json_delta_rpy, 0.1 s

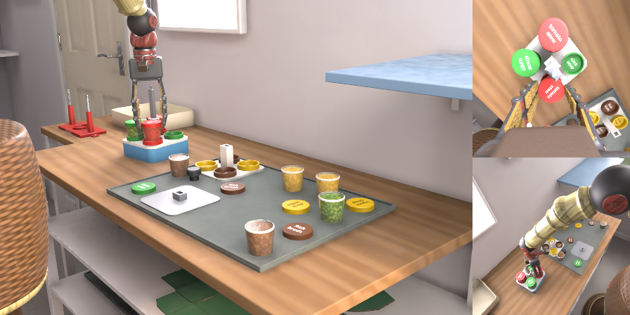R 614 191 921, 1 0 -100, 83 -56 0, 58. Base. Camera -173 -1149 1259, 61 74 -29, 76 -64 -4

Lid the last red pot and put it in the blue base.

{"arm": {"position": {"x": -0.3, "y": 0.0, "z": -2.7}, "grip": 0.37}}
